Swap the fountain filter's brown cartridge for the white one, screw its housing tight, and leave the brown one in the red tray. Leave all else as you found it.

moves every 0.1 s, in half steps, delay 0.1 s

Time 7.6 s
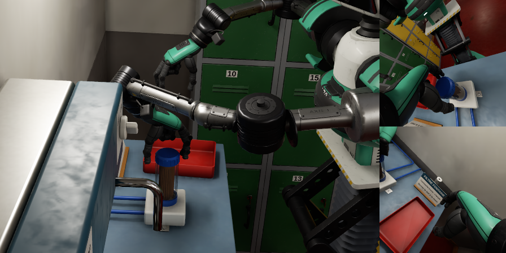C528 R501666624500600500402500479062t515508624i524586626m506585625r490540566l479539560e585620690 L497679551500600500409500458079t515500624i524406626m506406625r490460566l479461559e544630504

hold
hold
Lt500498500m500501500
L503500499500502500500t500493500i500505500m500506500
L504500499500504500500t500488500i500511500m500512500
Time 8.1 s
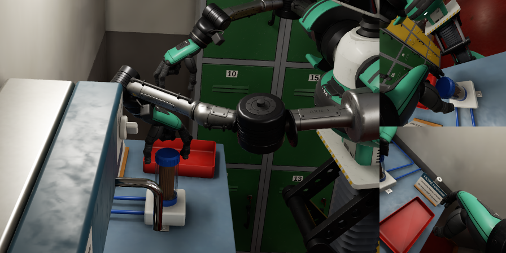C528 R501666624500600500402500479062t515508624i524586626m506585625r490540566l479539560e585620690 L497679551500600500409500459075t515498624i524407626m506408625r490460566l479461559e544630503

L503500499500502500500t500487500i500511500m500512500
L501500498500498500500t500488500i500511500m500512500
Lt500489500i500511500m500512500
L502500501500498500500t500501500i500501500m500501500
L500500500t501484498i499507499m500507498r500500498l500500499
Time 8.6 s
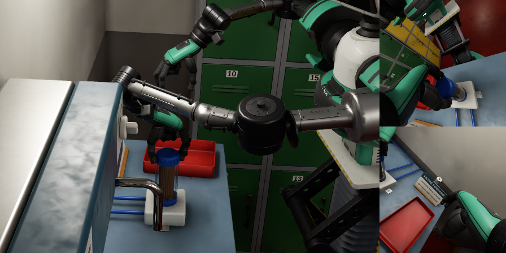C528 R501666624500600500402500479062t515508624i524586626m506585625r490540566l479539560e585620690 L498679551500600500409500459053t515488625i524420626m506420626r490460566l479461559e544631503

Lt503465491i498515497m500515495r500500497l500500497
Lt505453484i498522495m500522492
L500498500500492500500t505455485r500500497
L502498501500482500500t505454484i498525495m500525492r500500497l501500498
L502498501500470500500t505454483m499525492l501499498
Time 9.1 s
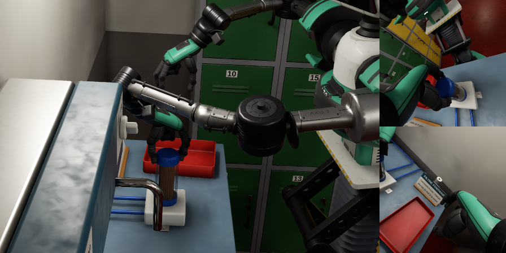C528 R500666624500600500402500479062t515508624i524586626m506585625r490540566l479539560e585620690 L497679550500600499411500455050t514485624i525420625m507420625r490460563l479461557e544631502

L500498500502454501500r500500497l501499498
L499500502502426501500t510453483i496523495r500500497l500500498e521520420
L499500504502402501500
L499500504502390501500t512453483m498526492r500499497l500500498
L499500502502388501500e547512400
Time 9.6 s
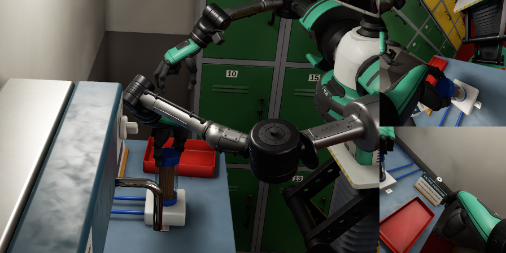C528 R501666624500600500402500479062t515508624i524586626m506585625r490540566l479539560e585619690 L497679550500600499454499411049t515486625i525421625m506421625r491460559l479460553e548635485

L500500500502390501500
L502500501502394501500t504452482m500523492r499499499l500499499
L501500503503398499500
L501500503503402499500
L501500503502404501500t503453483r500498499l500499499
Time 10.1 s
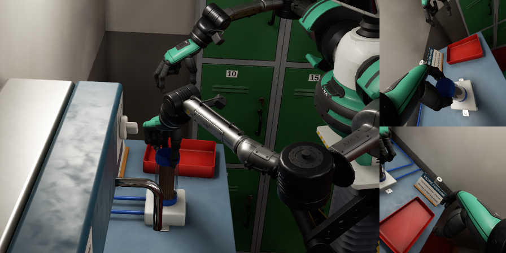C528 R501666624500600500402500479062t515508624i524586626m506585625r490540566l479539560e585620690 L497679550501600499557499418049t517486625i524421625m505422625r490459557l478459552e560635464

R499500502 L501500504499402502500
L501500504499398502500
L499500504499392502500
L499500502500390500500
L497498501497388501500
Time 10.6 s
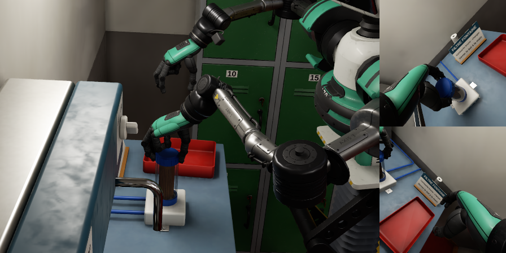C528 R501666624500600500402500479062t515508624i524586626m506585625r490540566l479539560e585620690 L497679550501600501599499489049t515486625i524421625m505421625r490457556l478458551e558636467

L497498501496388501500t506452482e455512595
L497500501497388501500e458496598
L497500501498388499500e462468595
L497500501496388499500e462426593
L498500499496388499500e467402590
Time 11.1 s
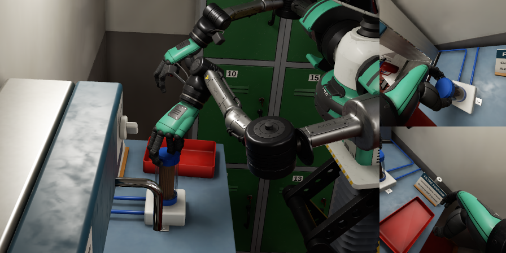C528 R501666624500600500402500479062t515508624i524586626m506585625r490540566l479539560e585619690 L497679550500600502552499585049t515486624i524421625m505421625r490457556l478458551e545631494

L496498499496388499500e480412590
L497498497496388499500e494434587
L497498497498388499500e500458580
L497498497498402499500e505476565
L501500498499436497500e504474552
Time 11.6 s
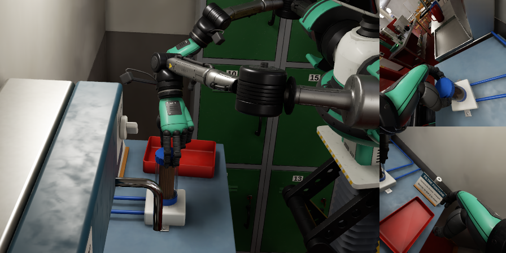C528 R501666624500600500402500479062t515508624i524586626m506585625r490540566l479539560e585620690 L498679551499600501465499593049t514485624i524421625m506421625r490457556l478458551e543617511

L499500497499460497500e511452548
L499498497498468499500e516446552
L497498497498474499500e516464546
L497498497500486500500
hold
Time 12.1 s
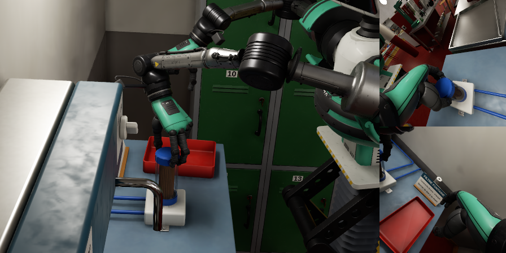C528 R501666625500600500402500479062t515508624i524586626m506585625r490540566l479539560e585620690 L498679551499600500435499576049t514485624i524421625m506421625r490457556l478458551e545606524

hold
hold
L500500500500500500500
hold
L499500497
